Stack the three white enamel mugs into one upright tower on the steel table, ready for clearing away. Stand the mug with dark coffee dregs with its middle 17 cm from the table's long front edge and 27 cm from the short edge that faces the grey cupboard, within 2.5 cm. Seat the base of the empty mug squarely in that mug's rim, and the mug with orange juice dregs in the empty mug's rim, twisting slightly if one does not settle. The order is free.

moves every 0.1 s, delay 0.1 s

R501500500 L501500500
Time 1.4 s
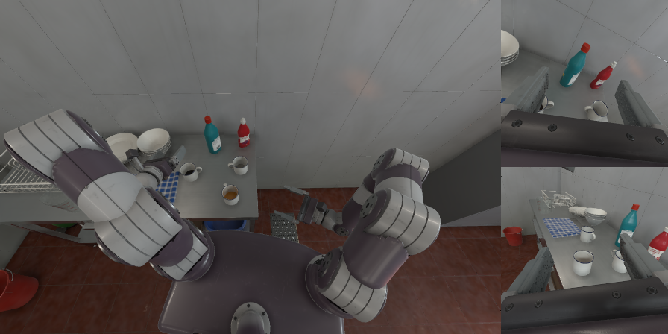C556 R527661320410506543539468587094e589590309 L423635359511529595596471498094e430551292 E510556

E492500
E475501
E460501
L502499500 E459502
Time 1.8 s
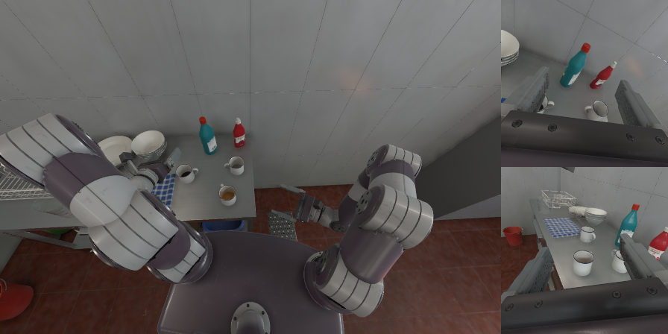C556 R522661321408507538534468589094e585590314 L416635354506529595596471503094e427551288 E507556

hold
hold
hold
hold
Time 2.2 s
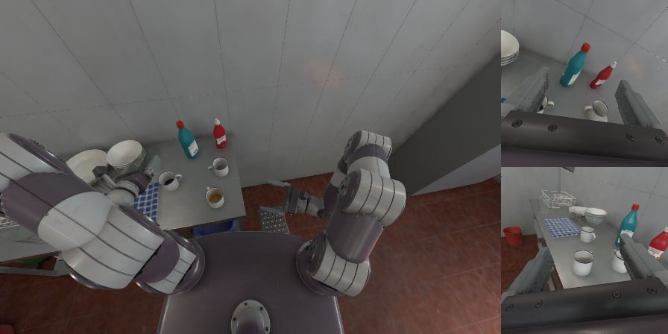C556 R511661323404507526523468592094e574590323 L402635343494529595595471515094e420551279 E500556

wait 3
R501501501 L501501501
R501505501e499505500 L501505501e500505500
R501511500e499512500 L501511501e500512500
R501517500e499518500 L502517500e500517500
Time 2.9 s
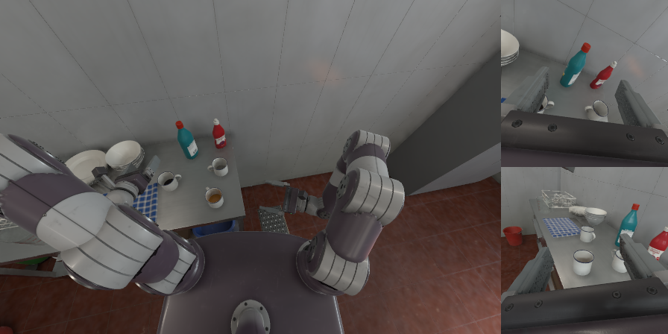C556 R511662324404507526523468592094e574590324 L401635343494529595595471515094e420551279 E500556

R501523500e500523501 L502522500e498522501
R501527501e500527502 L501526500e496526502
R501526501e500526501 L501525501e497525502
R501522500e499522500 L501522501e499523500
